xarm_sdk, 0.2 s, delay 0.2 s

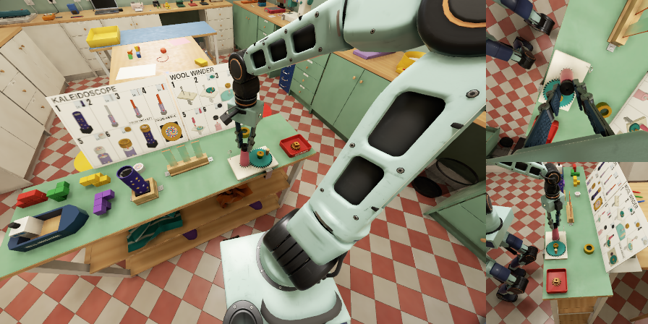R 406 26 901, 1 0 -100, 65 76 0, 28. Camera -8 120 1353, 59 -12 -80, -20 -98 0
arm.set_servo_cartesian([406.1, 25.6, 901.4, 179.7, 0.2, 139.6])
arm.set_gripper_position(175)

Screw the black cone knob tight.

arm.set_servo_cartesian([407.0, 25.4, 900.3, 179.7, 0.0, 85.8])
arm.set_gripper_position(139)
